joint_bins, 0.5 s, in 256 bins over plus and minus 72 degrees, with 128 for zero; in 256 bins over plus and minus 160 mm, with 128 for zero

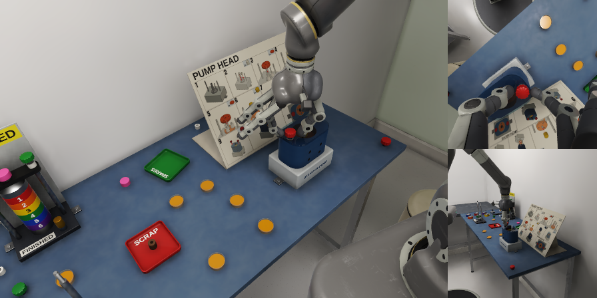R joints 30 24 29 118 -27 47 -71, 525 -33 174, 2 3 -100, 39 92 3, 32, tips 0 -29 175, 30 124 157, 0 27 178, -30 124 157. Torso joints 858. Base. Camera -13 329 703, 70 -23 -68, -37 -92 -7

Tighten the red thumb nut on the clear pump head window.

134 130 135 127 122 131 95 14 128 142 124 128 123 132 128 108 121 128 125 131 128 128 128 128
